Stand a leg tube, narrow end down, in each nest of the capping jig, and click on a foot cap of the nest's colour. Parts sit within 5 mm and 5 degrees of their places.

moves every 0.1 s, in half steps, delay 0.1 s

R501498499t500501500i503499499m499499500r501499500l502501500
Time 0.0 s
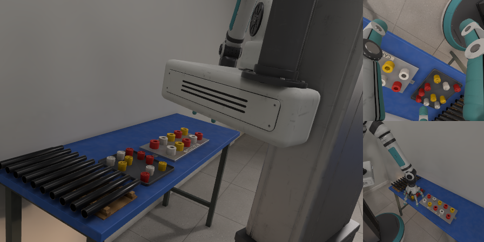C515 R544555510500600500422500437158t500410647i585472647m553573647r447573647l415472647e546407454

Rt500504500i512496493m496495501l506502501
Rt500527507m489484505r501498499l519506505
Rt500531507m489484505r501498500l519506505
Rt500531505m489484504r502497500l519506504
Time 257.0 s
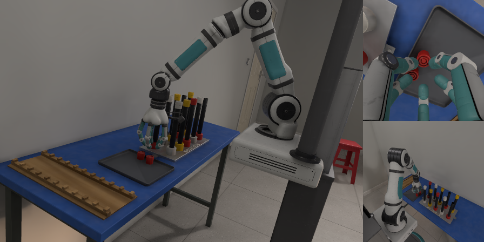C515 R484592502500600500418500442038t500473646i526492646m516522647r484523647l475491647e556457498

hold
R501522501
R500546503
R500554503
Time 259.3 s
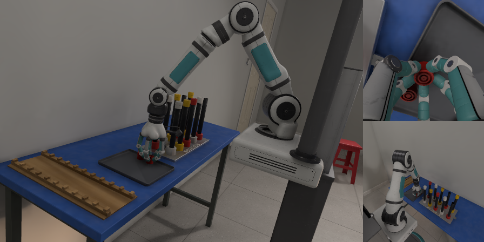C515 R484607502500600500418500442025t500480645i519494645m513517646r488517646l481493646e547463499

R503444503
R503420506
R505402510
R505396515
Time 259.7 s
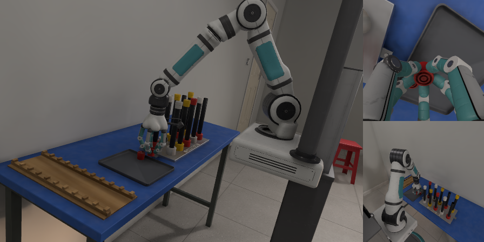C515 R484593503500600500418500442025t500481645i519494645m512517646r488517646l481493646e558456499

R508398521
R508400526
R512402532
R515404540
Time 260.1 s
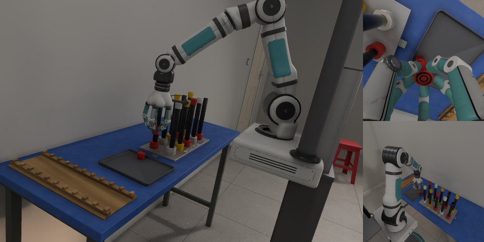C515 R486571508500600500418500442025t500481645i519494645m512517646r488517646l481494646e572450499

R515408549
R519416557
R522422565
R525430574
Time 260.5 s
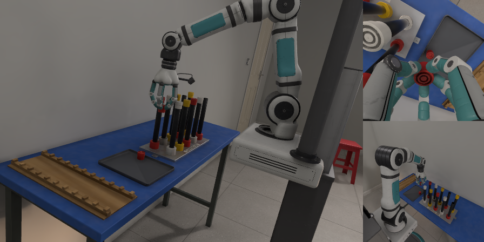C515 R489551519500600500418500442025t500481645i519494645m512517646r488517646l481494646e582448500

R525438579
R527450586
R530460592t500527481i464512470r522466467l539515466
R530470595
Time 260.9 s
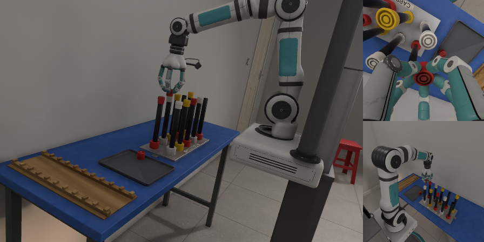C515 R494539534500600499418499442025t500481645i519494645m512517646r488517646l481494646e586447501

R532478596
R532488599
R532494599
R532502599
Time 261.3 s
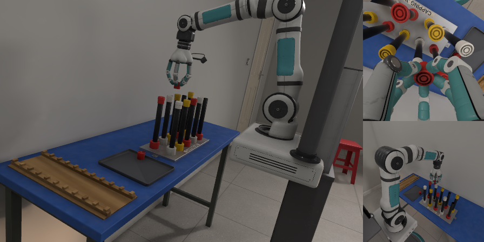C515 R501535556500600499418499442025t500481645i519494645m513517646r488517646l481494646e585447505

R532508599
R532514599
R532516593
R525516577
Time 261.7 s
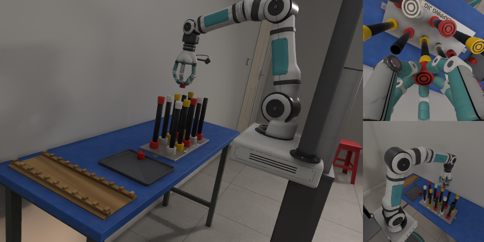C515 R508537581500600499418499442025t500481645i519494645m513517646r488517646l481494646e580450515

R520514556
R511508529
hold
hold
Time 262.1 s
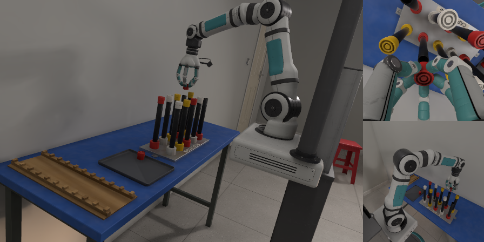C515 R512540591500600500418500442025t500481645i519494645m513517646r488517646l481494646e579451519

hold
hold
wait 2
R503498497
hold
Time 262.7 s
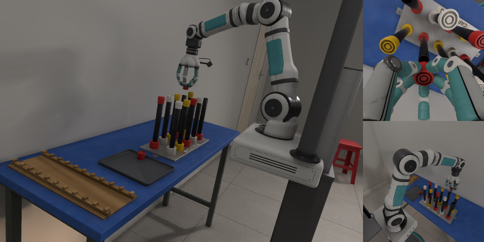C515 R512540591500600500418500442025t500481645i519494645m513517646r488517646l481494646e579451518

Ri464513470r521465466l538515466
hold
hold
R501518501
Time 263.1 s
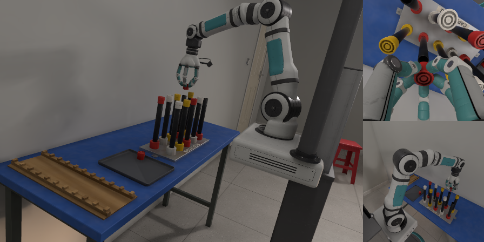C515 R512540590500600500418500442025t500481645i519494645m512517646r488517646l481494646e579451518

R501534501
R501532501
R503524500
R503520500
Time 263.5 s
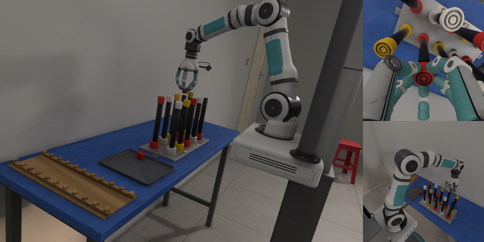C515 R511546591500600500418500442025t500481645i519494645m512517646r488517646l481494646e577452520

R503518500
R503522500
R501526499
R501530499i464512471m475467467l538516466
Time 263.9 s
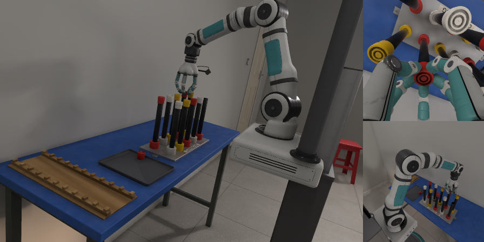C515 R512551591500600500418500442025t500481645i519494645m512517646r488517646l481494646e576453521

R501532499
R504532498i463511469m476467467r524467468l539513467
R504528498
R503516500
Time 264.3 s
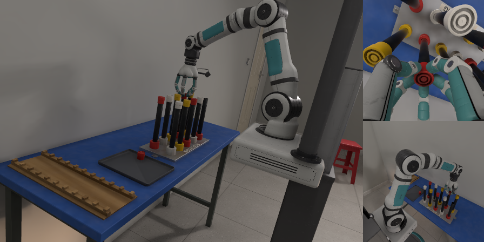C515 R512552591499600501418500442024t500481645i519494645m512517645r488517645l481493646e576453521

R501502499
R500500500
hold
R503500500
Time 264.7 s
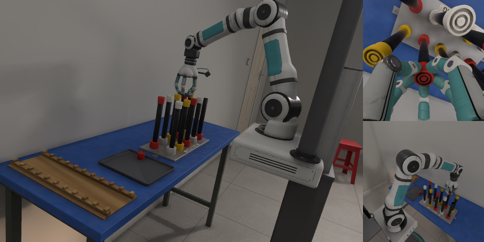C515 R511552591500600500418500442025t500481645i519494645m512517645r489517645l481493646e576453521

hold
Rt500521487i470510479m480474478r518473478l531511477
Rt500508496i489504494m492490494r507490494l512504494
Rt500499500i499500500m500500501r500500501l500500501
Ri500500499m500501500r500501500l499500500
Ri500500499m500500499
Rt500500499i500500499m500500499r500500499l500500499
Rt500498499i502499499m501502499r499501499l498499499
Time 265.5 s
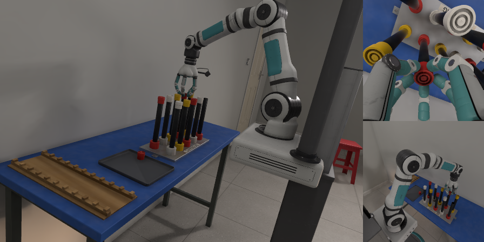C515 R511552591500600500418500442029t500478645i521493645m514518646r487519646l479493647e576453521

Rt500497499r499502499
hold
Rt500499500i501500500m501501500r499501500l498500500
R503494500t500499502i502500502m501501501r498501501l497500501
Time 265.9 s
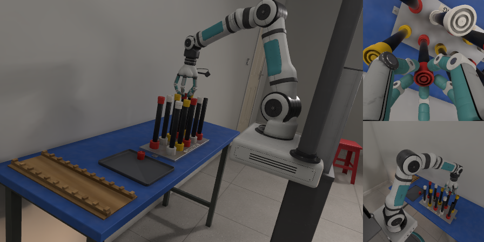C515 R511552591500600500418500442034t500475644i523492644m515520645r486521645l477492646e576453521

R503474500t500498502m501502501
R500456494i502499502r498501501
R490456469500502500500t500498501
R477468442
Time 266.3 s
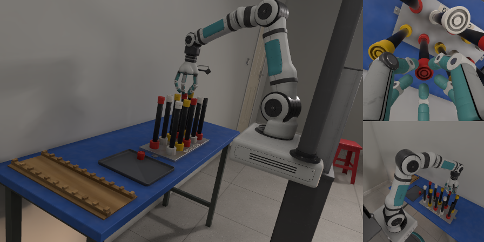C515 R511546590500600500418500442037t500474646i525492646m516522646r485522646l475492646e578451518

R468474422500504500500i501500500
R463476416500504500500
R463478413500504500500
R464484411
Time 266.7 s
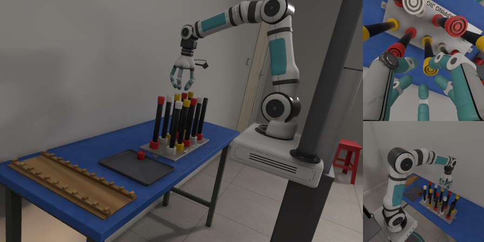C515 R503541573500600501417500445038t500473647i526492647m516522646r484522646l475492647e580449511

R464490411499504501500
R463494413499504501500
R463500413
R463506413499504499500
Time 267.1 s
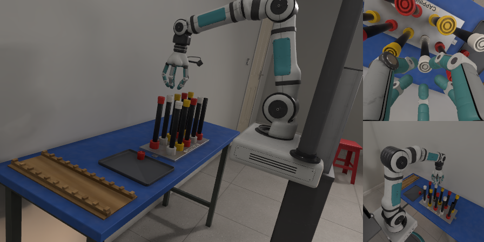C515 R494539553500600501415500447038t500473647i526492647m516522646r484522646l475492647e581448506

R463516413
R464524414499504501500
R466534418499504501500
R468544422499504501500
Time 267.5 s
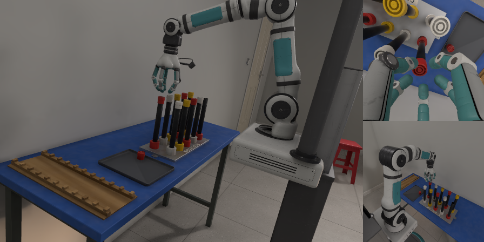C515 R486543533501600501414501450038t500473647i526492647m516522646r484522646l475492647e577449503

R471554431499504501500
R474562436
R477572445499504501500
R482580454
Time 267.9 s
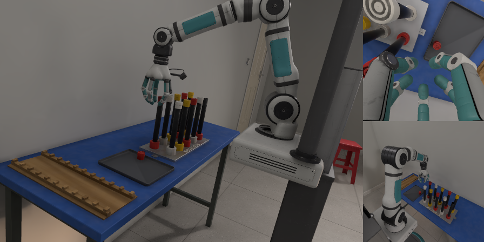C515 R479557518501600501412501452038t500473647i526492647m516522646r484522646l475492647e568452501

R487586464499504501500
R490588472499504501500
R495592479499504501500
R498590487
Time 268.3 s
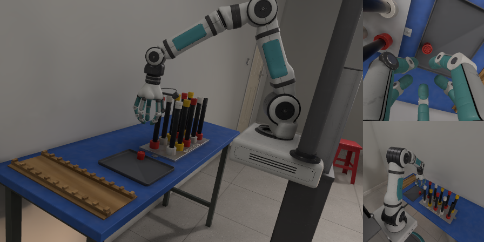C515 R475577510501600500411501455038t500473647i526492647m516522646r484522646l475492647e557457501

R500574494
R500554497
R501528499
R503506500
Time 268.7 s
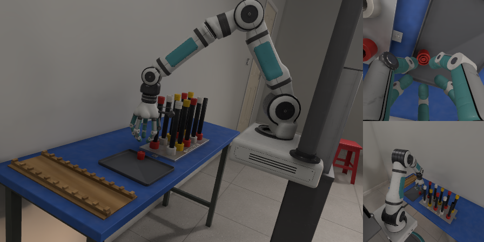C515 R475592508500600500411500455038t500473647i526492647m516522646r484522646l475492647e550461501

R504498501
hold
hold
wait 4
R502522504500502500500
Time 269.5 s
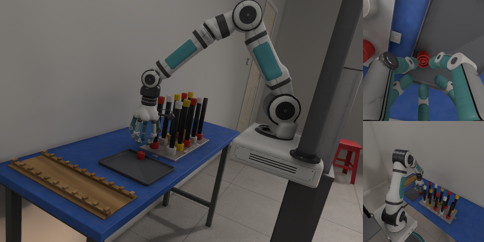C515 R475592508500600500411500455038t500473647i526492647m516522646r484522646l475492647e550461501

R500546506
R500554503
R501548501
R503536500
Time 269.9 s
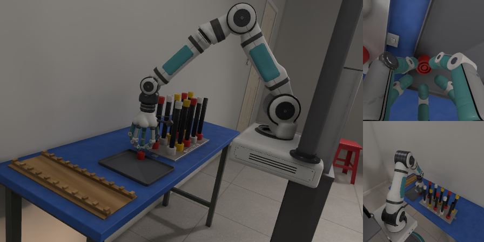C515 R474602509501600500410501456038t500473647i526492647m516522646r484522646l475492647e544466502

R501522501
R501510501
hold
hold
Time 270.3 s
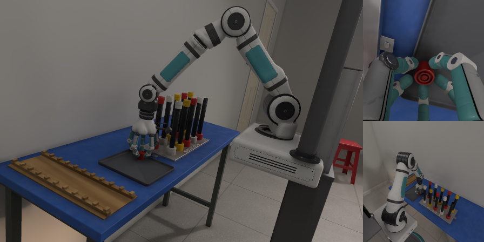C515 R474607509500600500410500456038t500473647i526492647m516522646r484522646l475492647e542468502

Rt500502500i498500500m500499500r501499500l502500500
Rt500505500i495501500m498497500r503497500l505501500
Rt500505500r503496500
Rt500505500i495502500m497497500l505502500
Rt500505500i495502500m497496500r503496500l505502500
Rt500501500i499500500m499498500r500499500l501500500
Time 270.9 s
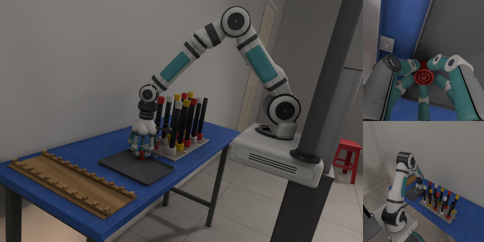C515 R474607509500600500410500456031t500478647i522493647m514519646r486519647l479493647e542468502

R503498500t500512494i484505491m491487492r510486491l516505491
Rt500523485i469510477m481474478r519474478l531510477
R503494500t500531477i460513465m476467466r524466466l540513465
R501472501t500529479i462513467m476468468r524467468l538513467
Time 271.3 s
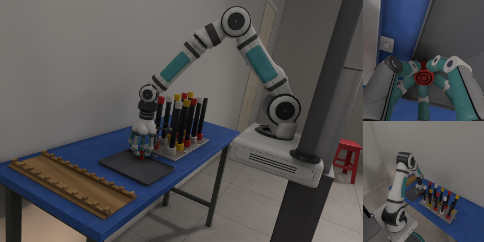C515 R474606509500600500410500456025t500481646i519493646m513517645r487517645l481494646e542467502

R503446503i462513468
R504420504i463512469r524468468
R506404505l538512468
R508400510
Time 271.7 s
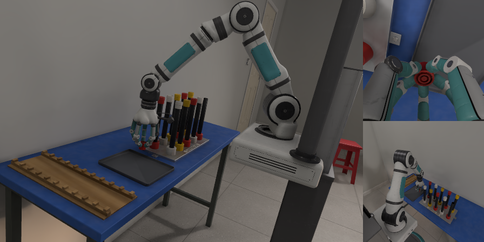C515 R475590510500600500410500456025t500481645i519494645m513517645r487517645l481494645e551460501

R511400512
R512400516
R517402520
R521406527
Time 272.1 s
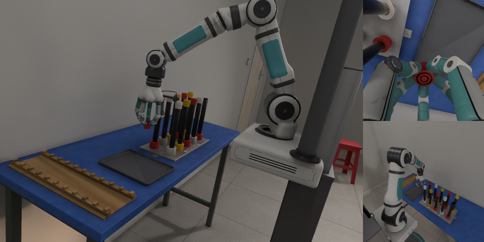C515 R477571512500600500410500456025t500481645i519494645m513517645r487517645l482494645e561455501

R526408534
R532414542
R539420549
R545430557
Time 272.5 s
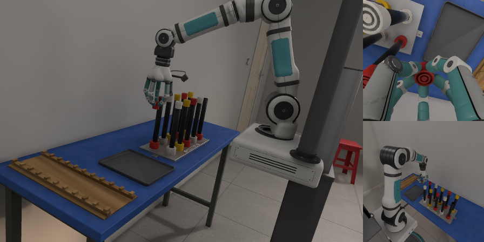C515 R484549522500600500410500456025t500481645i519494645m513517645r487517645l482494645e577449501

R552442565
R556456572
R558466576
R559474578
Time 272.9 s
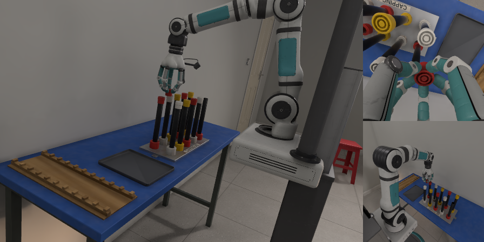C515 R496539537500600499410500456025t500481645i519494645m513517645r487517645l482494645e586447501

R561482579
R562490580
R562494580
R562498580
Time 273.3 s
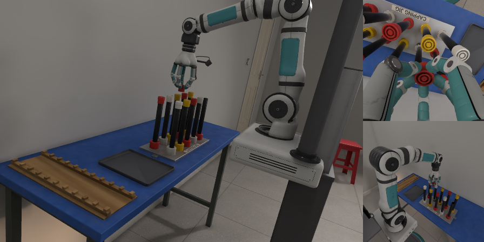C515 R509537555500600499410499456025t500481645i519494645m513517645r487517645l482494645e591446502

R561502582t500527481m475469469r525468468
R561504582
R561506579
R561506579
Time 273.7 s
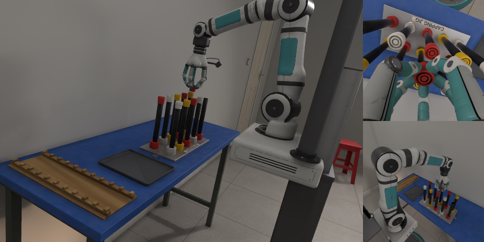C515 R522538573500600499410499456025t500481645i519494645m513517645r488517645l482494645e592447504

R562506580
R562506580
R559506578
R550504564
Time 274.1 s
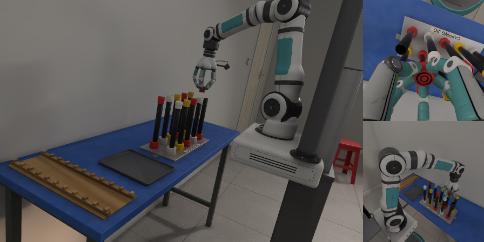C515 R536539591500600499410499456025t500481645i519494645m513517645r488517645l482494645e590447510

R536502546
R520500523
hold
hold
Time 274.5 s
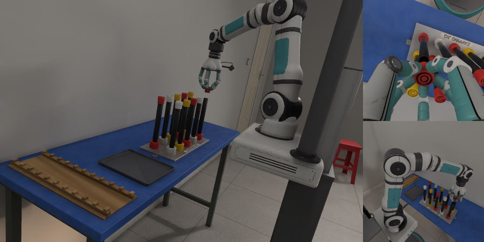C515 R541540597500600500410500456025t500481645i519494645m513517645r488517645l482494645e590448513

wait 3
Ri463513470m475469468r526469467
hold
hold
R501516499
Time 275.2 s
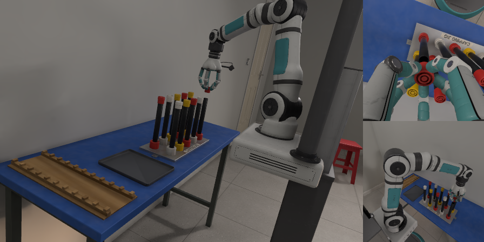C515 R541540597500600500410500456025t500481645i519494645m513518645r488517645l482494645e590448513

R500532500
R500532500
R501524499
R503520500
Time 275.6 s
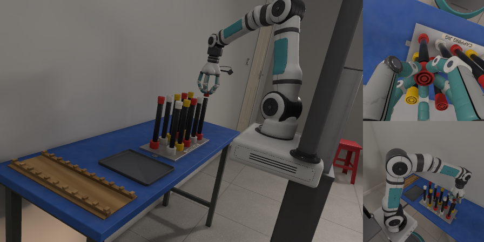C515 R540546597500600500410500456025t500481645i519494645m513518645r488517645l482494645e589448515

R503518500
R501522499
R501528499
R501532499
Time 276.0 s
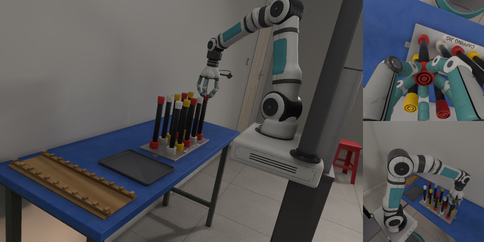C515 R540552597500600500410500456025t500481645i519494645m513518645r488517645l482494645e588449516

R501530501
R503532497t500528480i462512468m477468469r523468469
R501528499
R501514499
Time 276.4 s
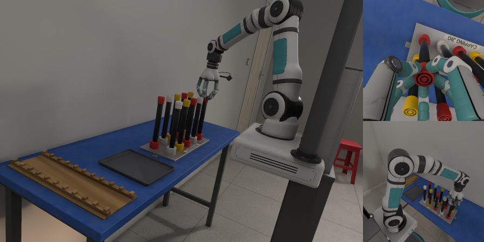C515 R540552597499600501410500456025t500481645i519494645m513517645r488517645l482494645e587449517

R501500499
R501498499
hold
hold
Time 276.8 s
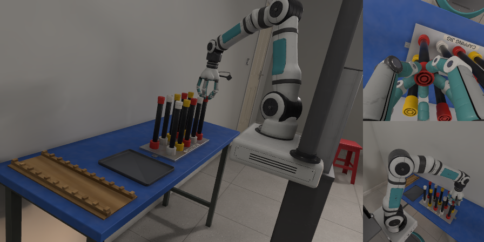C515 R540552597500600500410500456025t500481645i519494645m513517645r488517645l482494645e588449516

Rt500515491i479507487m487482487r513482487l521507487
Rt500501500i499500500m500499500r500499500l501500500
Rt500499500i501500500m500500501r500501500l499500500
Rm500500499
Rt500500499m500500499r500500499l500500499
Rt500500499i500500499m500500499
Rt500495500i504499500m502503500r497503500l496499500
Rt500489500i509497500m505508500r494508500l490497500
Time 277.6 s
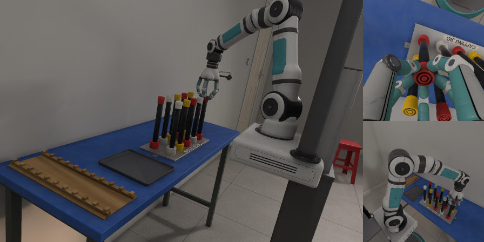C515 R540552597500600500410500456030t500478645i522493646m515519645r486519645l479493646e588449516

Rt500488501i511497501m506510501r493509501l488496501
Rt500493501i507498501m504506501r496506501l492497501
Rm501502501r499502501
hold
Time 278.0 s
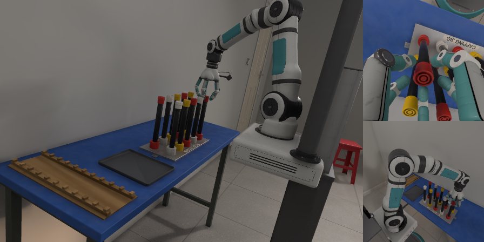C515 R540552597500600500410500456051t500467646i531490646m520528646r480527646l469490646e588449516

R503486500
R503464500
R504444498
R508434494
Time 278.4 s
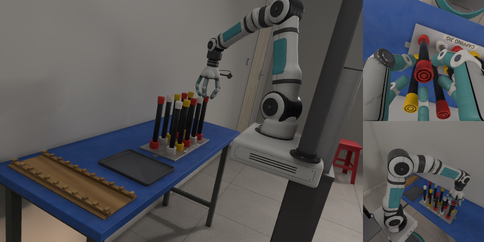C515 R541547597500600500410500456050t500467647i531490647m519527647r481527647l468490646e589448514

R521428489
R534426483
R550430475
R559438470
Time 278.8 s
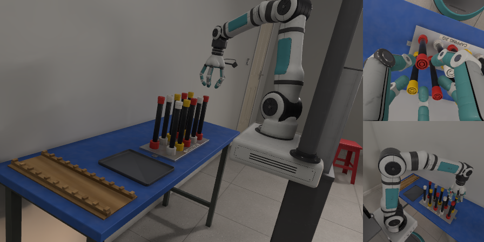C515 R545533595500600500410500456050t500467647i531490647m519527647r481527647l468490646e593447508

R556450470
R548464476
R533480484
R514492494
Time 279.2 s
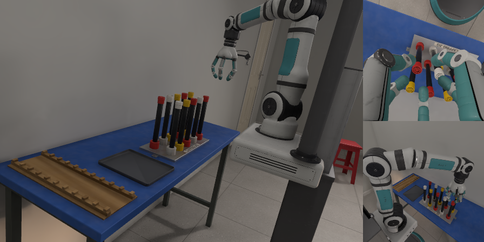C515 R557521588500600500410500456050t500467647i531490647m519527647r481527647l469490646e600446496

hold
R500500500
hold
hold
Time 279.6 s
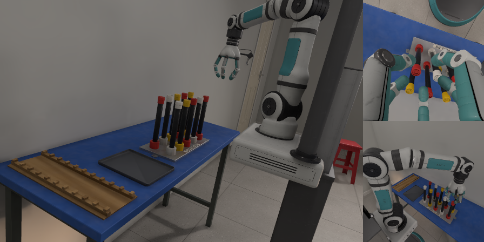C515 R558521588500600500410500456050t500467647i531490647m519527647r481527647l468490646e600446496

hold
hold
hold
hold
